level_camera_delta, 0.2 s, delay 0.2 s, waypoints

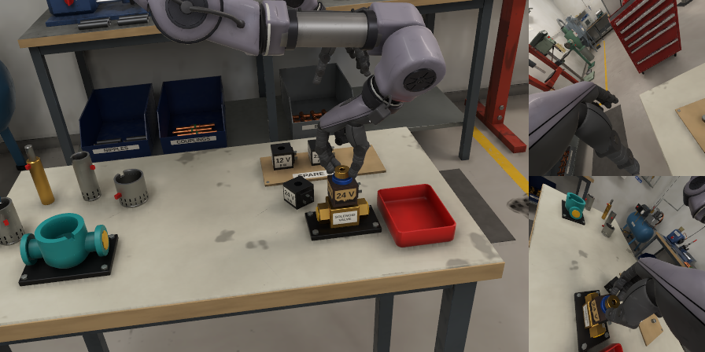R 93 468 747, 0 100 0, -81 0 59, 22, tips 15 27 125, 22 64 125, 5 62 125, -12 43 55, -28 40 50. L 139 455 1118, 0 100 0, -95 0 -30, 96, tips 15 12 123, 26 -105 124, 5 -106 125, -16 -106 122, -40 -102 103. Camera 589, -4 54 84, 100 8 0

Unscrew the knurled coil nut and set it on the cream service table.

R499501499499581500514t500494499i501508500m500509500r500497506l500499504 L500500500500500500500
